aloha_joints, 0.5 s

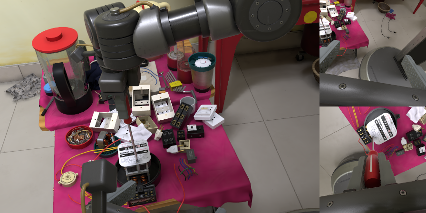R joints 13 -6 5 74 67 -83 121, 444 -307 284, 0 0 -100, -21 -98 0, 20. L joints 59 28 -103 84 -37 32 -154, 369 46 428, -45 -74 -49, -87 50 5, 110. Torso joints 773. Camera 371 296 808, -1 -75 -66, -99 8 -9
[1.030, 0.491, -1.794, 1.474, -0.647, 0.567, -2.680, 1.00, 0.234, -0.101, 0.091, 1.298, 1.173, -1.442, 2.113, 0.18, 0.773]

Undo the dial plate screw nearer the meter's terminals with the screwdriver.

[1.031, 0.491, -1.794, 1.474, -0.647, 0.567, -2.680, 1.00, 0.194, -0.069, 0.035, 1.336, 1.023, -1.485, 1.737, 0.00, 0.772]
